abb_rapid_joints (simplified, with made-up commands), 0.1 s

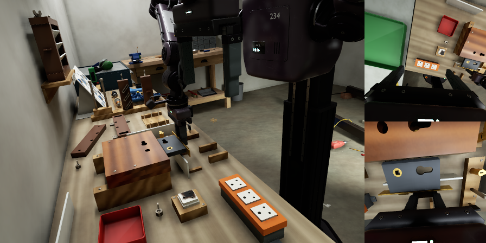R joints 113 18 -129 105 -55 13 3, 446 -81 82, 0 0 -100, -15 -99 0, 35. L joints 141 24 -141 75 -81 49 124, 556 266 355, 0 0 -100, 0 -100 0, 110. Torso joints 741. Base. Camera 774 592 445, -42 -83 -37, -87 48 -11
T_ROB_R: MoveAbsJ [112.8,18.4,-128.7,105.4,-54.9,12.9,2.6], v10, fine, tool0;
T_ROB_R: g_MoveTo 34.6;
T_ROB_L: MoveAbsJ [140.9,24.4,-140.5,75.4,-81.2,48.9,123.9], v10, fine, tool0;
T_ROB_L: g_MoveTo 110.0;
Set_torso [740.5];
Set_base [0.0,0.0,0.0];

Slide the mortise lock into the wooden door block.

T_ROB_R: MoveAbsJ [112.8,18.4,-128.8,104.8,-54.8,12.9,2.1], v30, fine, tool0;
T_ROB_R: g_MoveTo 0.0;
T_ROB_L: MoveAbsJ [140.9,24.4,-140.5,75.5,-81.2,48.9,124.0], v10, fine, tool0;
Set_base [0.0,-0.1,0.0];
